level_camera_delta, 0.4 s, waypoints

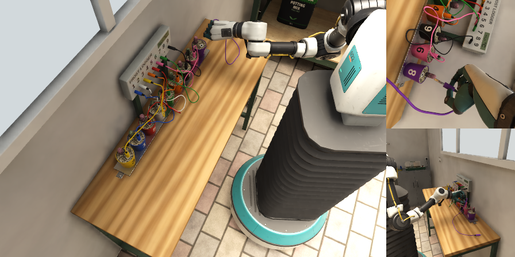R 69 893 1014, -39 42 82, -91 -5 -41, 1, tips 18 35 106, 18 57 108, 7 45 62, -10 43 55, -22 42 50. Base. Camera 1064, -1 86 51, 100 1 0

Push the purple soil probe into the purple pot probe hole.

R457532516502496496499t502521487i505479485m500500499r500500500l501499501 B500500500
